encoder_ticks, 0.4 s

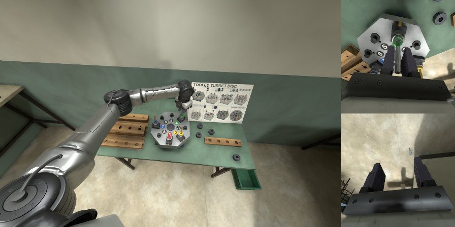R joints 108 89 -90 132 102 -103 6, 322 -411 401, 0 0 -100, 62 -79 0, 61. L joints 69 39 -73 78 73 -90 26, 611 278 196, 0 0 -100, -18 -98 0, 18. Torso joints 431. Base. Head 40 54. Camera 216 47 765, 46 38 -80, 64 -77 0
3279,3064,1020,3549,3212,876,2116,61,2830,2494,1218,2938,2881,1029,2349,18,431,0,0,2048,2501,2657

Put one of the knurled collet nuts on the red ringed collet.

3277,3065,1019,3550,3210,878,2116,61,2877,2505,1222,2961,2912,984,2361,18,432,0,0,2048,2501,2657
